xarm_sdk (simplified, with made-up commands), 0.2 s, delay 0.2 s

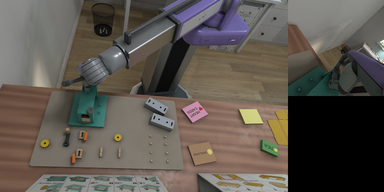R 275 -610 111, 0 0 -100, -99 -14 0, 3, tips 18 31 104, 18 65 106, 7 32 70, -7 29 64, -17 31 56. Base. Camera 785 -605 766, -53 28 -81, 23 96 18
arm.set_servo_cartesian([274.5, -610.1, 111.3, 179.7, -0.1, -82.1])
arm.set_gripper_position(28)
arm.move_thumb(17.7, 30.6, 104.3)
arm.move_index(18.2, 65.0, 105.5)
arm.move_middle(6.9, 32.4, 70.2)
arm.move_ring(-7.4, 29.2, 63.8)
arm.move_little(-17.1, 31.1, 56.3)
base.move(0.0, 0.0, 0.0)

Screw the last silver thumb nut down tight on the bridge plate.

arm.set_servo_cartesian([273.2, -611.5, 111.5, 180.2, 0.3, -48.1])
arm.set_gripper_position(86)
arm.move_thumb(16.8, 24.4, 104.3)
arm.move_index(17.3, 70.5, 105.3)
arm.move_middle(6.9, 32.7, 70.6)
arm.move_ring(-7.0, 29.1, 63.9)
arm.move_little(-16.9, 31.1, 56.2)
base.move(-0.2, -0.1, 0.0)
